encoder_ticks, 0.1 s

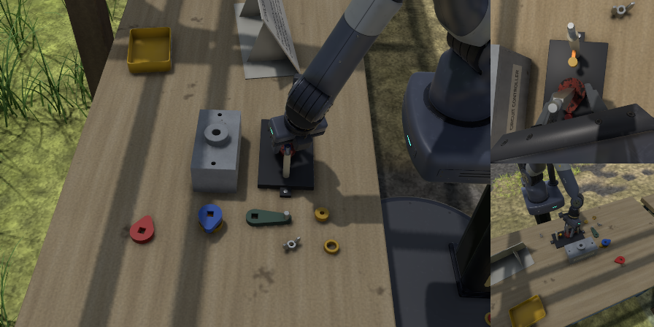R joints -27 44 104 -36 40 -55, 436 97 42, 14 -35 -93, -93 -37 0, 48. Torso joints 564. Base. Camera 471 964 958, 5 -66 -75, -100 -6 -1
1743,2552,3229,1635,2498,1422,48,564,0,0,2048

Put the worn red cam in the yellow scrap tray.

1743,2554,3227,1636,2499,1422,37,564,0,0,2048
